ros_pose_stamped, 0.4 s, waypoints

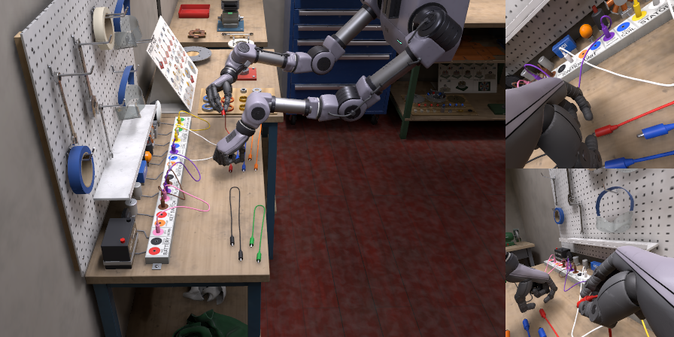R 676 -7 138, -7 75 -66, 89 35 30, 3, tips 15 36 124, 21 55 125, 5 54 125, -12 43 56, -28 40 51. L 671 197 28, -9 2 -100, -99 -9 9, 11, tips 15 -28 108, 22 -64 110, 5 -44 74, -11 -40 66, -27 -38 59. Base. Camera 811 1647 1000, -12 -82 -56, -99 14 0
right_pose: {position: {x: 0.6762, y: -0.0065, z: 0.1384}, orientation: {x: -0.462, y: -0.785, z: -0.335, w: 0.241}}
right_gripper: {position: 0.0034}
right_thumb: {thumb_x: 0.0148, thumb_y: 0.0362, thumb_z: 0.1238}
right_index: {index_x: 0.0211, index_y: 0.0550, index_z: 0.1253}
right_middle: {middle_x: 0.0050, middle_y: 0.0542, middle_z: 0.1249}
right_ring: {ring_x: -0.0118, ring_y: 0.0428, ring_z: 0.0560}
right_little: {little_x: -0.0278, little_y: 0.0402, little_z: 0.0506}
left_pose: {position: {x: 0.6710, y: 0.1966, z: 0.0283}, orientation: {x: 0.738, y: -0.674, z: -0.038, w: 0.024}}
left_gripper: {position: 0.0107}
left_thumb: {thumb_x: 0.0149, thumb_y: -0.0282, thumb_z: 0.1083}
left_index: {index_x: 0.0224, index_y: -0.0642, index_z: 0.1096}
left_middle: {middle_x: 0.0050, middle_y: -0.0436, middle_z: 0.0738}
left_ring: {ring_x: -0.0113, ring_y: -0.0402, ring_z: 0.0658}
left_little: {little_x: -0.0271, little_y: -0.0378, little_z: 0.0594}
base: {forward: 0.0000, left: 0.0000, turn_left: 0.000}

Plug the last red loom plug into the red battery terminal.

right_pose: {position: {x: 0.6764, y: -0.0065, z: 0.1387}, orientation: {x: -0.461, y: -0.787, z: -0.329, w: 0.245}}
right_gripper: {position: 0.0000}
right_thumb: {thumb_x: 0.0168, thumb_y: 0.0530, thumb_z: 0.1179}
right_index: {index_x: 0.0201, index_y: 0.0450, index_z: 0.1213}
right_middle: {middle_x: 0.0050, middle_y: 0.0476, middle_z: 0.1221}
right_ring: {ring_x: -0.0115, ring_y: 0.0417, ring_z: 0.0564}
right_little: {little_x: -0.0275, little_y: 0.0399, little_z: 0.0508}
left_pose: {position: {x: 0.6710, y: 0.1966, z: 0.0003}, orientation: {x: 0.741, y: -0.670, z: -0.036, w: 0.023}}
left_gripper: {position: 0.0106}
left_thumb: {thumb_x: 0.0150, thumb_y: -0.0280, thumb_z: 0.1082}
left_index: {index_x: 0.0228, index_y: -0.0643, index_z: 0.1096}
left_middle: {middle_x: 0.0050, middle_y: -0.0436, middle_z: 0.0727}
left_ring: {ring_x: -0.0114, ring_y: -0.0402, ring_z: 0.0657}
left_little: {little_x: -0.0274, little_y: -0.0378, little_z: 0.0588}
base: {forward: 0.0001, left: 0.0002, turn_left: 0.000}
